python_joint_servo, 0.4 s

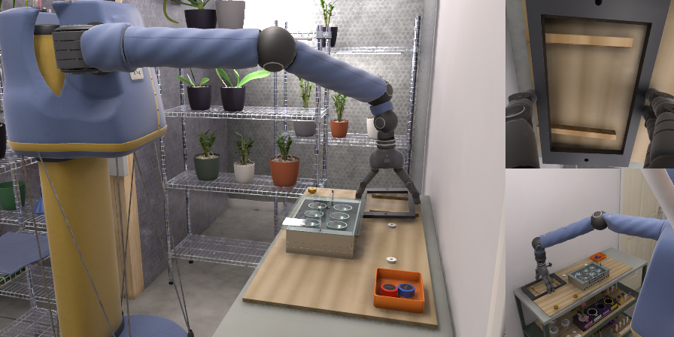R joints 92 -2 -120 51 -65 15 -29, 975 71 34, 7 -1 -100, -100 6 -7, 152, tips 0 -94 175, 15 97 174, -15 97 174. Torso joints 752. Base. Camera 870 -1510 551, -21 94 -26, 98 22 -1
arm.servo_j([1.599, -0.031, -2.092, 0.890, -1.137, 0.270, -0.514])
arm.gripper.move(0.152)
arm.move_thumb(0.000, -0.094, 0.175)
arm.move_index(0.015, 0.097, 0.174)
arm.move_middle(-0.015, 0.097, 0.174)
torso.move(0.752)
base.move(0.000, 0.000, 0.000)

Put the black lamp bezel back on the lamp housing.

arm.servo_j([1.651, 0.006, -2.061, 0.969, -1.166, 0.258, -0.492])
arm.move_thumb(0.000, -0.071, 0.182)
arm.move_index(0.015, 0.075, 0.182)
arm.move_middle(-0.015, 0.075, 0.182)
